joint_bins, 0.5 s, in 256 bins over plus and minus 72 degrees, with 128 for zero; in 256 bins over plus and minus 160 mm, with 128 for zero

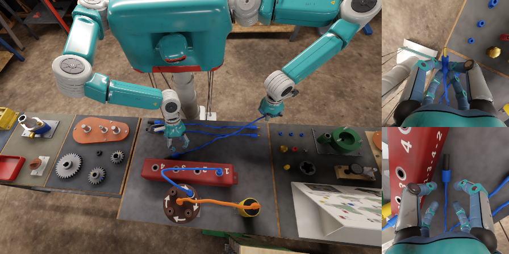R joints 94 17 -101 97 67 -65 -48, 425 13 919, 36 1 -93, -86 40 -32, 47, tips 0 -30 123, 30 0 123, 0 30 123, -30 0 123. L joints 54 91 -76 133 76 -75 -55, 292 401 934, -5 14 -99, 40 91 11, 11, tips 0 13 120, 14 0 121, 0 -12 122, -10 0 122. Torso joints 513. Base. Camera 708 143 1628, -45 -9 -89, -5 100 -8

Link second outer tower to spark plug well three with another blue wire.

122 126 123 121 120 132 129 94 128 128 128 128 128 128 128 128 128 128 128 128 128 128 128 128 128 128 128 0 128 128 128 128 128 128 128 128 128 128 128 128 128 128 128 128
